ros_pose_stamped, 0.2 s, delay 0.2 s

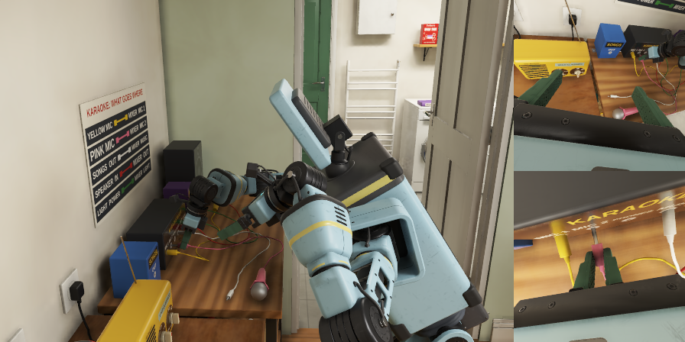R 626 -117 56, 36 2 -93, 0 -100 -2, 15. L 400 274 310, 73 -34 -59, -36 -93 9, 110. Base. Camera 279 1220 725, 7 -95 -29, -100 -7 -1
right_pose: {position: {x: 0.6265, y: -0.1167, z: 0.0558}, orientation: {x: -0.983, y: -0.001, z: -0.181, w: 0.008}}
right_gripper: {position: 0.0148}
left_pose: {position: {x: 0.3999, y: 0.2736, z: 0.3103}, orientation: {x: 0.880, y: -0.143, z: 0.436, w: 0.124}}
left_gripper: {position: 0.1100}
base: {forward: 0.0000, left: 0.0000, turn_left: 0.000}

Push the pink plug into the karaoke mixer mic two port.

right_pose: {position: {x: 0.6342, y: -0.1172, z: 0.0556}, orientation: {x: -0.984, y: -0.001, z: -0.180, w: 0.008}}
right_gripper: {position: 0.0000}
left_pose: {position: {x: 0.4005, y: 0.2736, z: 0.3099}, orientation: {x: 0.880, y: -0.143, z: 0.436, w: 0.124}}
base: {forward: 0.0001, left: 0.0000, turn_left: 0.000}
